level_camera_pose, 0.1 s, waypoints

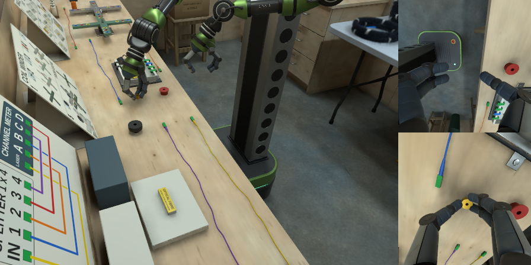R -213 625 967, -1 100 0, 61 0 79, 9, tips 0 -12 145, 12 14 146, -12 15 147. L 30 565 1057, 0 100 0, -95 0 -30, 52, tips 0 35 132, 12 -34 133, -12 -34 133. Base. Camera 657, 2 64 77, 100 -4 0
R447656492499600500561500579009t500500500i500500500m500500500 L508641514500600500405500470052t500500500i500500500m500500500 B500500500

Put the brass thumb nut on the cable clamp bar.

R447653492499600501561500579000t500511495i500491496m500489496
